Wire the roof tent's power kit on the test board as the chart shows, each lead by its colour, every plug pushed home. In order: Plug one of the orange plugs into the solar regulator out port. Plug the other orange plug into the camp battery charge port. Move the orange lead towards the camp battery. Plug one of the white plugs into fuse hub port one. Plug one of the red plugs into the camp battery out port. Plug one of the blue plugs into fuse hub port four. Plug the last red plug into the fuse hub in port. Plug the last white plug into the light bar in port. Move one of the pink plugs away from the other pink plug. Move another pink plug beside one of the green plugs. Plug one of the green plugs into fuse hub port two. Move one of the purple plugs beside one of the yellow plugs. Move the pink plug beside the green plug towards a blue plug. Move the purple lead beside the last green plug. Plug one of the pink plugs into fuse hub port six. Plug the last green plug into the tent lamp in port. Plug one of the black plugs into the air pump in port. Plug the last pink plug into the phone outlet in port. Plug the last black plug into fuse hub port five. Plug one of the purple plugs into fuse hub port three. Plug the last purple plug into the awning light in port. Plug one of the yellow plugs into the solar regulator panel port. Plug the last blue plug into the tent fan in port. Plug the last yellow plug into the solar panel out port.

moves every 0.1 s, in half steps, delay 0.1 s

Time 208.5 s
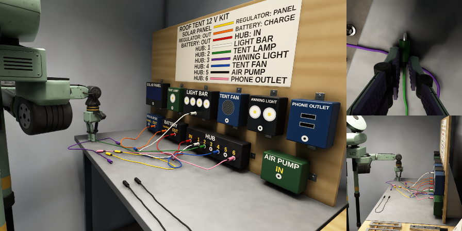C509 R396582531500600500546500589011e340521461

R500462500500502500500e501476498
R499428498500512500500e503458495
R501400496500524500500e507446496
R507386488501534502500
R515384475501542502500
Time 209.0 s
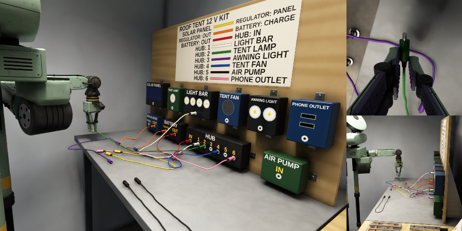C509 R397566530500600501556499583011e340513460

R527400452501546502500
R539418434501548502500e499460482
R549440419501550504500
R555458411501550502500
R564470414501552502500e501490496
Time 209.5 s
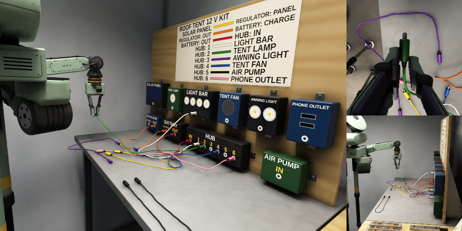C509 R406544515498600504585500553011e340503456

R573472422501552502500e511488509
R583472429501554502500e524486524
R588472438500554500500e531488535
R593472447502554499500e545486545
R596472459502554499500e555484552
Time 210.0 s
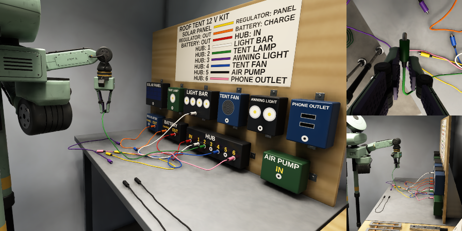C509 R425536497499600506600501509011e344499459

R603474475502556499500e570486560
R607478495501554498500e580490564
R606486521501552498500e585496562
R601492545503552497500e587506560
R589502567503550497500e581518553
